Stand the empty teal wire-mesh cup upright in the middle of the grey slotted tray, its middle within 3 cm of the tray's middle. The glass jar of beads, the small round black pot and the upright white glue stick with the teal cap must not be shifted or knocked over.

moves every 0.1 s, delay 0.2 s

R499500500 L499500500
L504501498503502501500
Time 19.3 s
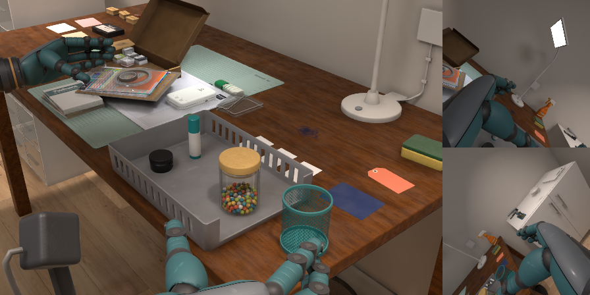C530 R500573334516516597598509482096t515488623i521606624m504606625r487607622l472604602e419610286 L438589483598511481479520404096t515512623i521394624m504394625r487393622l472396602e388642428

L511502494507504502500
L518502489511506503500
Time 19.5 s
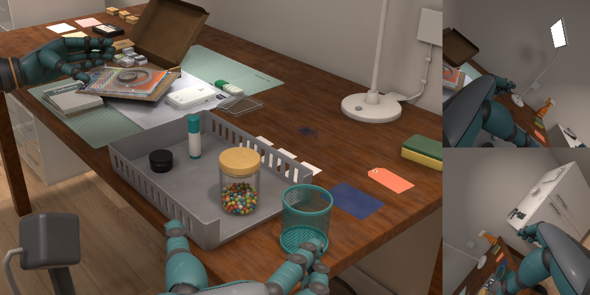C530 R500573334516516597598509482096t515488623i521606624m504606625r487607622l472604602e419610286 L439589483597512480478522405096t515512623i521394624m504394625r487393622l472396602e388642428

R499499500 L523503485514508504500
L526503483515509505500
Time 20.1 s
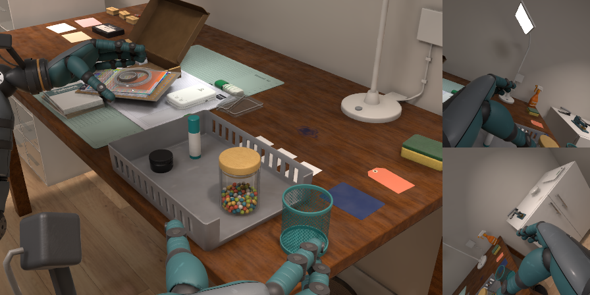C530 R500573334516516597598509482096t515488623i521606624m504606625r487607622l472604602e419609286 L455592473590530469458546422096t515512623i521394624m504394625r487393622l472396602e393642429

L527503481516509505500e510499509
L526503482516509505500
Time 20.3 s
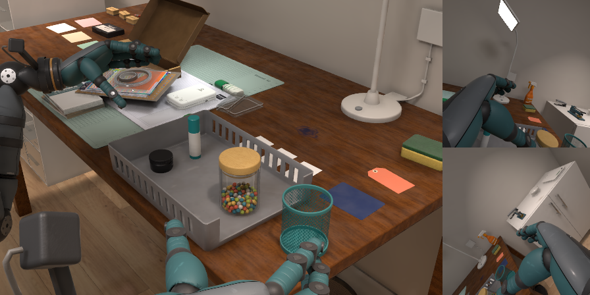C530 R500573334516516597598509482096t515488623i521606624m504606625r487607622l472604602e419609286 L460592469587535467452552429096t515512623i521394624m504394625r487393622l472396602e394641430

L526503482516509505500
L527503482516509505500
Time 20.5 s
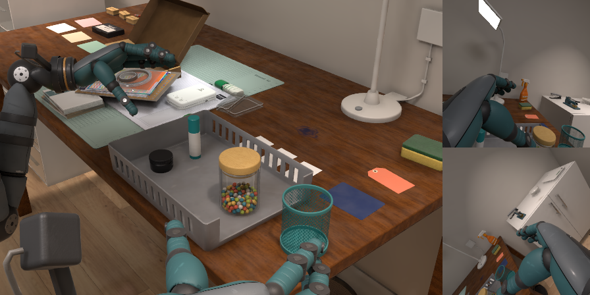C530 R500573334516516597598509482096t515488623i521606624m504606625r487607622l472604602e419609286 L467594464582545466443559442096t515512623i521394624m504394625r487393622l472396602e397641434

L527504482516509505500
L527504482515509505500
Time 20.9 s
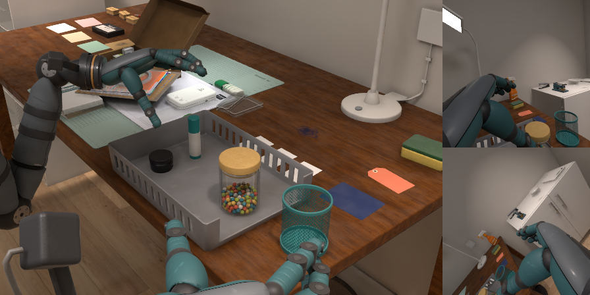C530 R500573334516516597598509482096t515488623i521606624m504606625r487607622l472604602e419609286 L478596457574558467433565464096t515512623i521394624m504394625r487393622l472396602e400640439

L527504481516509505500e520491515
L527504481516509504500e522490514
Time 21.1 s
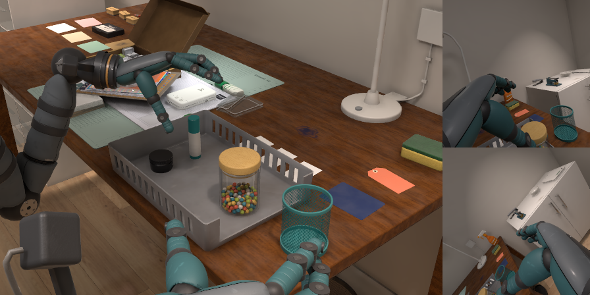C530 R500573334516516597598509482096t515488623i521606624m504606625r487607622l472604602e419609286 L486598452568567470427565480096t515512623i521394624m504394625r487393622l472396602e405637446

L527505481516509504500
L526506481515509505500
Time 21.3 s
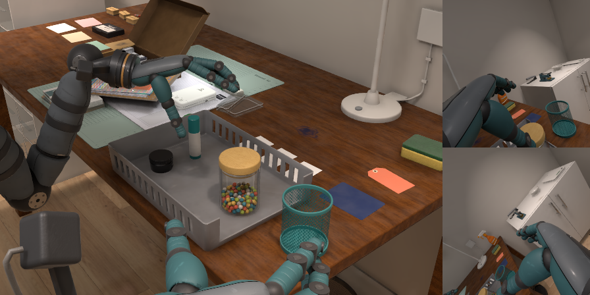C530 R500573334516516597598509482096t515488623i521606624m504606625r487607622l472604602e419609286 L491598449564572473424564490096t515512623i521394624m504394625r487393622l472396602e407636448

L526506481515509505500
L527506481516509505500
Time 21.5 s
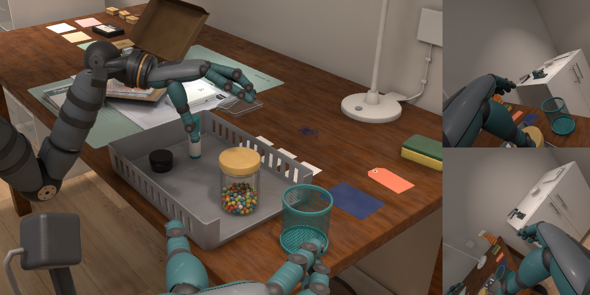C530 R500573334516516597598509482096t515488623i521606624m504606625r487607622l472604602e419610286 L498601444558578479421561506096t515512623i521394624m504394625r487393622l472396602e414632453

L527507481516509504500
L526507481515509504500
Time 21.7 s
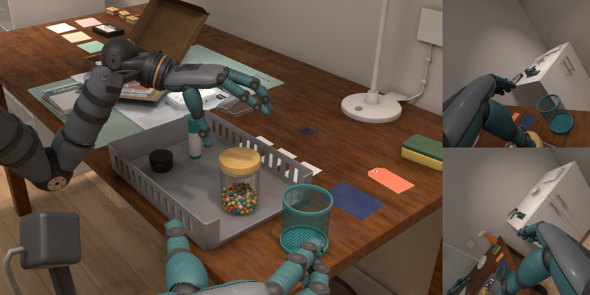C530 R500573334516516597598509482096t515488623i521606624m504606625r487607622l472604602e419609286 L504602440554583485419556519096t515512623i521394624m504394625r487393622l472396602e419628456

L526508481515509505500
L526509481515509505500e528483495
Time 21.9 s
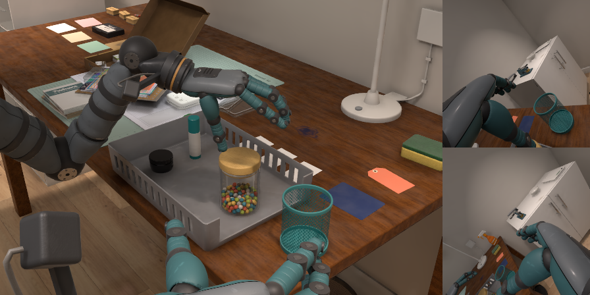C530 R500573334516516597598509482096t515488623i521606624m504606625r487607622l472604602e419609286 L509604437551586490419551529096t515512623i521394624m504394625r487393622l472396602e422626457

L525510481515509504500e527484491
L524511481515509504500e526485489
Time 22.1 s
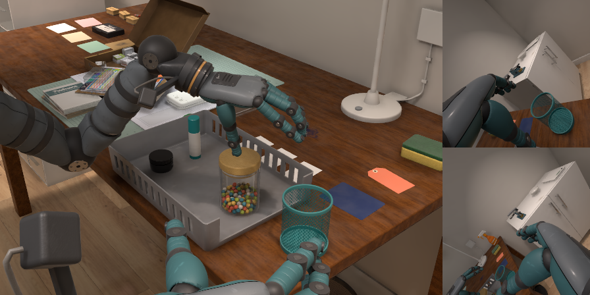C530 R500573334516516597598509482096t515488623i521606624m504606625r487607622l472604602e419609286 L516607433545589499420541543096t515512623i521394624m504394625r487393622l472396602e431620457

L523512482515509504500
L520512484512508504500
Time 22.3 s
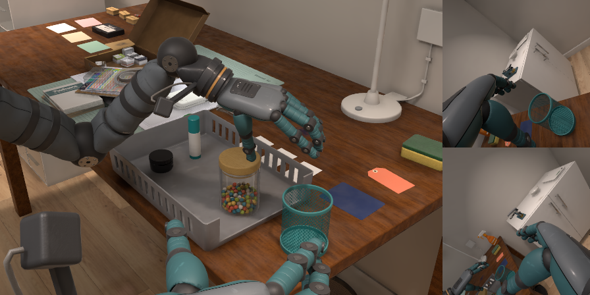C530 R500573334516516597598509482096t515488623i521606624m504606625r487607622l472604602e418610286 L522610429542590507421532553096t515512623i521394624m504394625r487393622l472396602e437616455

L514510488509506503500
L507506493506504501500
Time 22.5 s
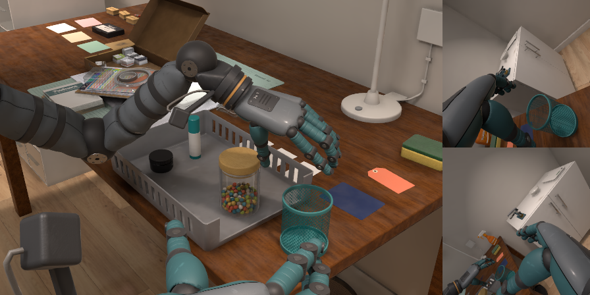C530 R500573334517516597598509482096t515488623i521606624m504606625r487607622l472604602e419610286 L526612426540591513423525559096t515512623i521394624m504394625r487393622l472396602e439615454

L502502497
hold
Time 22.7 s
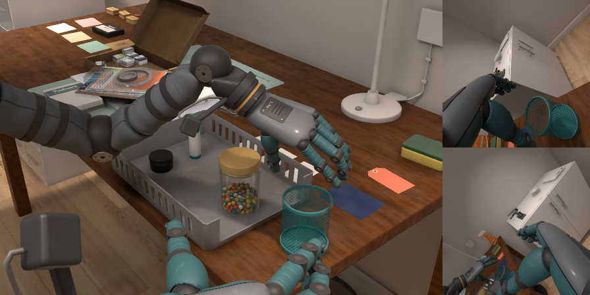C530 R500573334516516597598509482096t515488623i521606624m504606625r487607622l472604602e419610286 L529614424538591517425520564096t515512623i521394624m504394625r487393622l472396602e443612452

hold
hold
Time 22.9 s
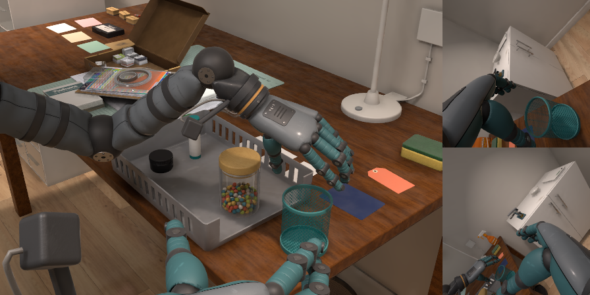C530 R500573334516516597598509482096t515488623i521606624m504606625r487607622l472604602e418610286 L529615424539590518426519564096t515512623i521394624m504394625r487393622l472396602e443612451

hold
hold
L498499500
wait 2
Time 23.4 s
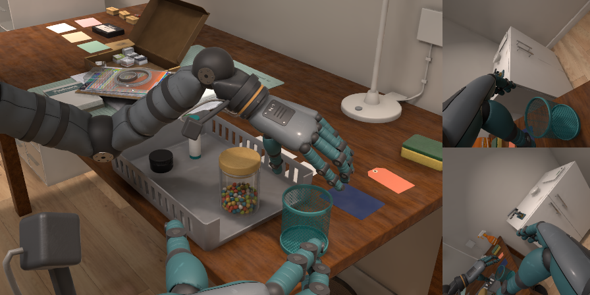C530 R500573334516516597598509482096t515488623i521606624m504606625r487607622l472604602e418610286 L529615424539590517426519564096t515512623i521394624m504394625r487393622l472396602e443612451

L499501500
L499510501
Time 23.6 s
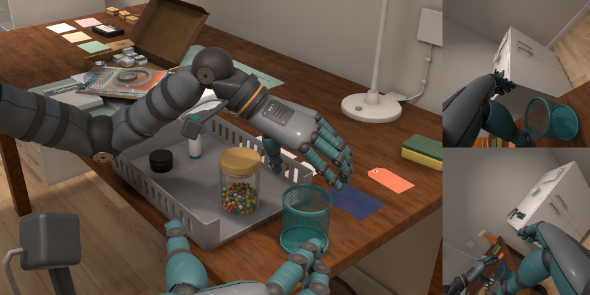C530 R500573334516516597598509482096t515488623i521606624m504606625r487607622l472604602e419610286 L529614424539590517426519564096t515512623i521394624m504394625r487393622l472396602e443612451

L500520501
L499525501
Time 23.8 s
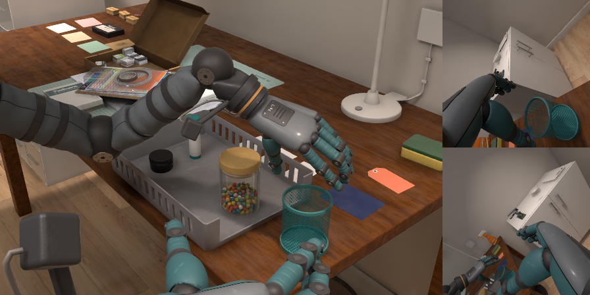C530 R500573334516516597598509482096t515488623i521606624m504606625r487607622l472604602e419610286 L529616424539590517426520564096t515512623i521394624m504394625r487393622l472396602e442613451

L499525500
L499522500
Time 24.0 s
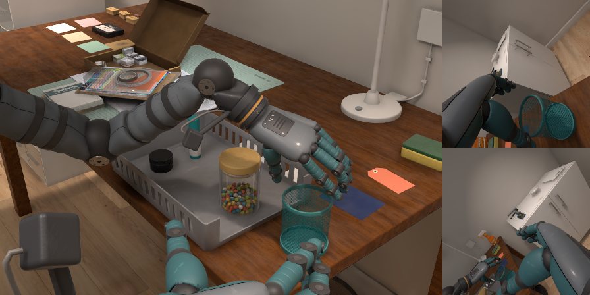C530 R500573334516516597598509482096t515488623i521606624m504606625r487607622l472604602e419610286 L529620424539591517426519564096t515512623i521394624m504394625r487393622l472396602e441614451

L499518500
L499514500
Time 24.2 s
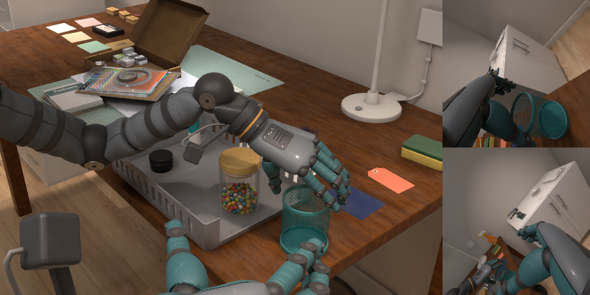C530 R500573334516516597598509482096t515488623i521606624m504606625r487607622l472604602e419610286 L529627424539590517426519564096t515512623i521394624m504394625r487393622l472396602e438617451

L499510500
hold
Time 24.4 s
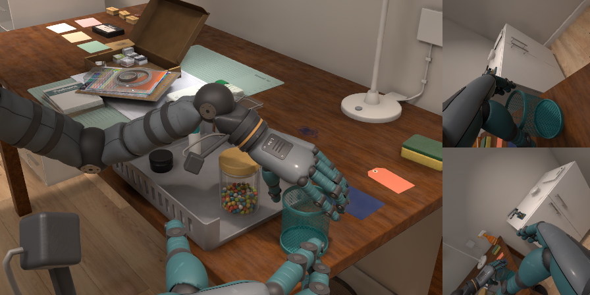C530 R500573334516516597598509482096t515488623i521606624m504606625r487607622l472604602e419610286 L529630424539590517426519564096t515512623i521394624m504394625r487393622l472396602e437619451

hold
L499499500
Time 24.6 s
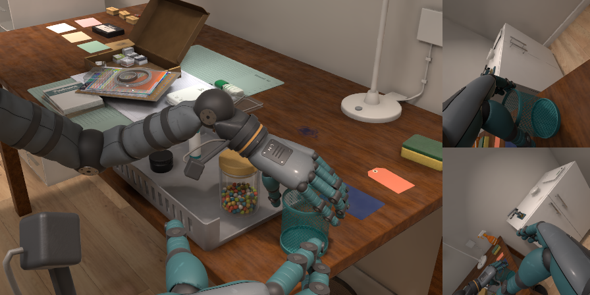C530 R500573334516516597598509482096t515488623i521606624m504606625r487607622l472604602e419610286 L529632424539591517426519564096t515512623i521394624m504394625r487393622l472396602e437619451

hold
Lt500498501i500502501m500503500r500503500l500502501
Lt500492501i500508501m500508500r500509500l500506503
Lt500489501i500511501m500512500r500512500l500508504
Lt500488500i500512500m500512500r500512500
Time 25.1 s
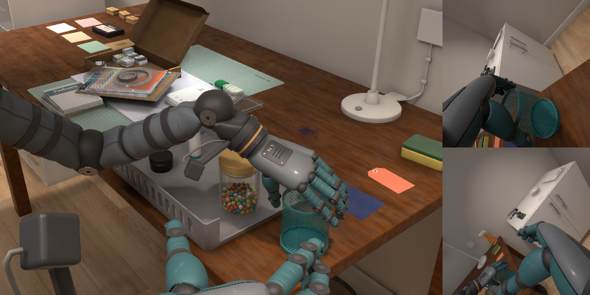C530 R500573334516516597598509482096t515488623i521606624m504606625r487607622l472604602e419610286 L529632424539590517426519564096t515512623i521395624m504394625r487394622l472396603e437619451

Lt500488500i500511500m500512500r500512500l501505502
Li500506500m500507500r500506500l501506503
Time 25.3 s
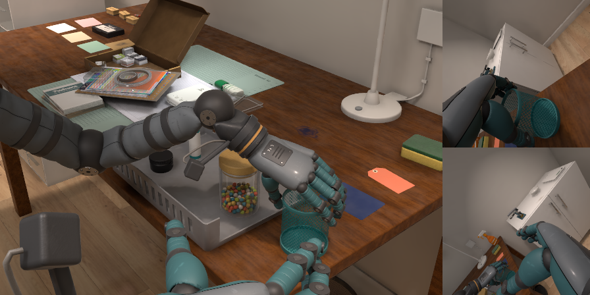C530 R500573334516516597598509482096t515488623i521606624m504606625r487607622l472604602e419610286 L529632424539590517426519564087t515504624i521403626m504402625r488402622l472401605e437619451

Lt500494501i500499500m501500500r500501500
Lt499488501i500501501m501500500r500501500
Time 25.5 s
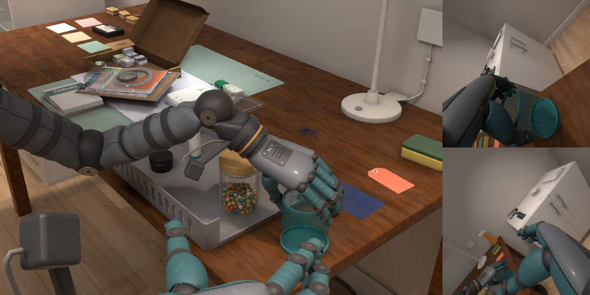C530 R500573334516516597598509482096t515488623i521606624m504606625r487607622l472604602e419610286 L529632424539591517426519564076t515499624i521410625m504408625r488409622l472405607e437619451

Lt500483501i500504501m500502500
Lt500485501m500504500
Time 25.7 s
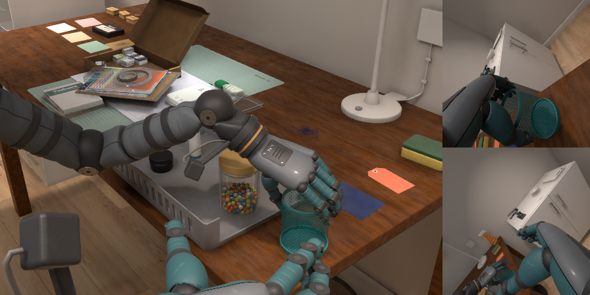C530 R500573334516516597598509482096t515488623i521606624m504606625r487607622l472604602e419610286 L529632424539591517426519564076t516500624i521410625m504408625r487410622l473408608e437619451

L499498500t500485500i500507500m500506500l500501500
L499493500
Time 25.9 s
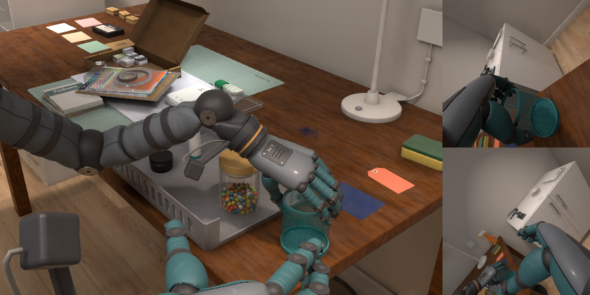C530 R500573334516516597598509482096t515488623i521606624m504606625r487607622l472604602e419610286 L529632424539591517426519564075t516497625i521409626m504407625r487409621l473409609e437619451

L498485500
L497474502
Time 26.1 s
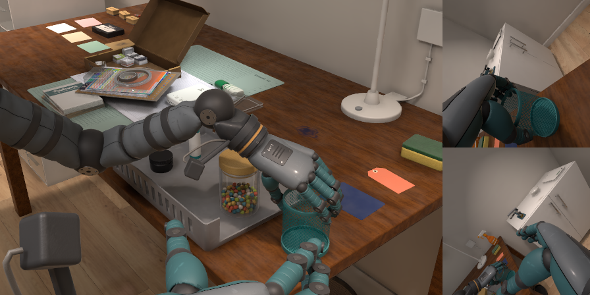C530 R500573334516516597598509482096t515488623i521606624m504606625r487607622l472604602e419610286 L529631424539591517426519564074t516497625i521410626m504407625r487409621l473410609e437619451

L497466503
L496466504
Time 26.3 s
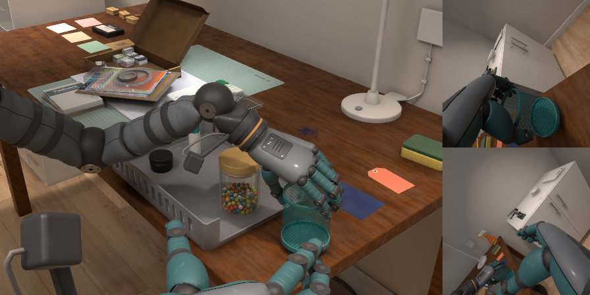C530 R500573334516516597598509482096t515488623i521606624m504606625r487607622l472604602e419610286 L529628424539591517426519564074t516497625i521410626m504407625r487409621l473411609e438618451

L495472504
L496483503
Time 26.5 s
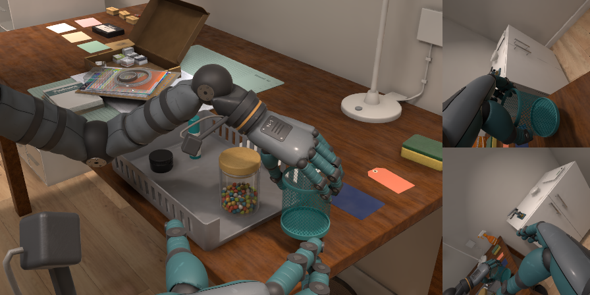C530 R500573334516516597598509482096t515488623i521606624m504606625r487607622l472604602e419610286 L528620425539590517426520564074t516497625i521410626m504407625r487409621l473410609e440615452

hold
hold
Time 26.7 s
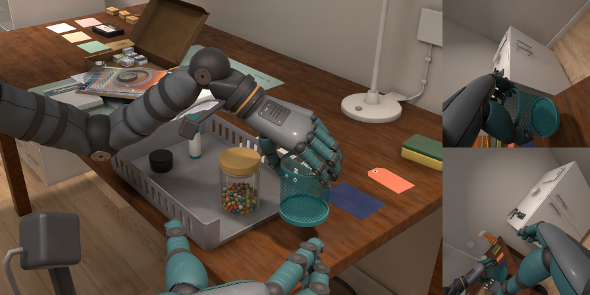C530 R500573334516516597598509482096t515488623i521606624m504606625r487607622l472604602e419610286 L527614426539590517426519564074t516497625i521410626m504407625r487409621l473410609e442612453

hold
L495486504500496500500
L490472509500492500500
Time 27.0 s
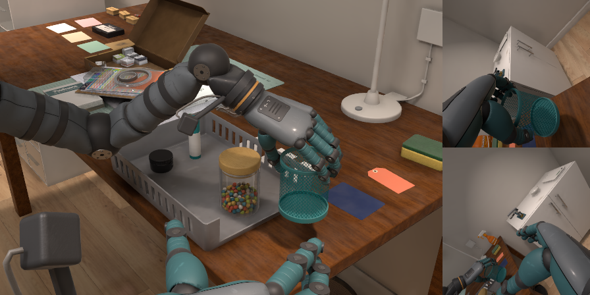C530 R500573334516516597598509482096t515488623i521606624m504606625r487607622l472604602e419610286 L527614426539590517426519564074t516497625i521410626m504407625r487409621l473410609e442612453

L484465516500488500500
L479465522500485500500
